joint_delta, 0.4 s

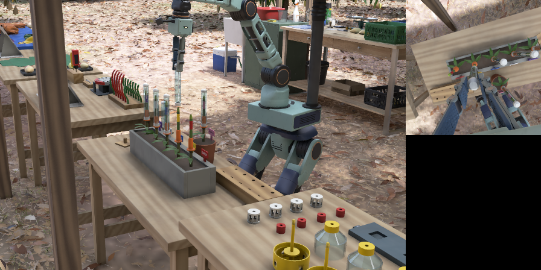R joints 12 29 17 54 -9 94 16, 591 -34 1184, 7 -2 -100, -25 -97 0, 25. Torso joints 304. Camera 1863 1502 1550, -64 -70 -31, -74 67 1

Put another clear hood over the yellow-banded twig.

R510485497605506411503497
